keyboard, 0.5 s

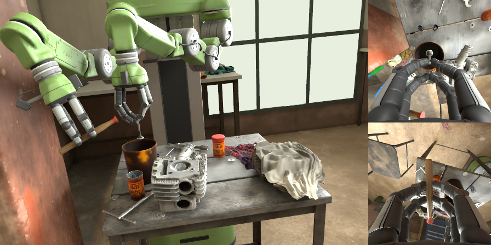R -254 201 619, 36 93 -7, -32 19 93, 7, tips 18 -12 146, 18 11 146, -18 11 145, -18 -12 145. L -155 205 752, 0 100 -1, 99 0 -11, 0, tips 19 7 146, 18 -8 146, -18 -6 146, -18 4 146. Base. Camera 398, -3 29 96, 100 9 0

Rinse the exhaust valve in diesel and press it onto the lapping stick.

R> d8 w2 l1 x7 L> d49 r25 s13 k3 q2 j8
